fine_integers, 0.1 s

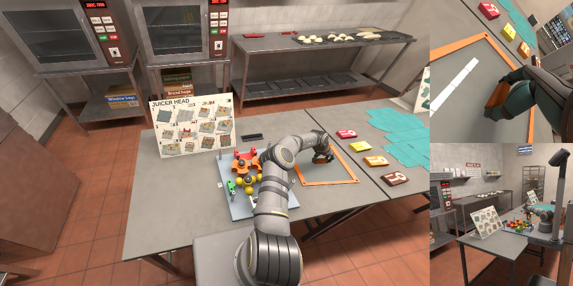R 419 -497 20, 0 1 -100, -14 -99 -1, 56, tips 13 8 105, 17 77 107, 3 75 105. Base. Head -12 47. Camera 18 142 713, 67 -14 -73, -20 -98 0
41931,-49662,2019,-31286,2124,73,5561,1277,793,10466,1736,7743,10732,344,7485,10497,0,0,0,-2016,8194

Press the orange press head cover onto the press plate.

41905,-49769,2480,-31288,2138,69,3990,1474,3777,9862,1738,6415,10819,348,5898,10286,6,12,-1,-2024,8192
